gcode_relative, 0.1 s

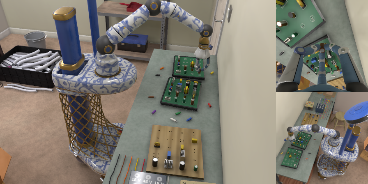R 607 165 119, 1 1 -100, 47 -88 0, 12, tips 0 -13 146, 13 7 146, -12 7 146. Base. Camera 517 -1204 940, -17 78 -61, 98 22 0

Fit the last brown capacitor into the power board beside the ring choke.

G91 G1 X2.5 Y21.1 Z-3.2 A0.0 B0.1 C-0.7 S0.0
